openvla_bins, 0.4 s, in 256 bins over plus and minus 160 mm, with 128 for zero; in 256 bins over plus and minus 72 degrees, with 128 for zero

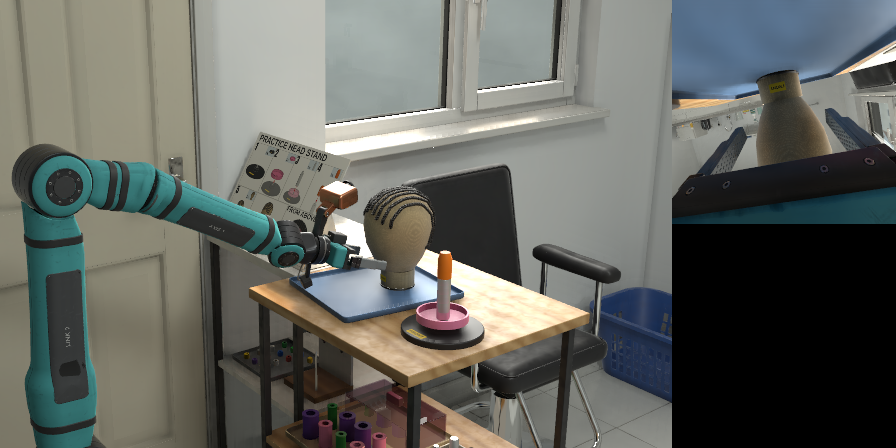R 73 77 2209, 84 15 52, -48 -26 84, 110. Camera 817, 0 -95 -30

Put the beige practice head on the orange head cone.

137 128 133 128 128 128 255
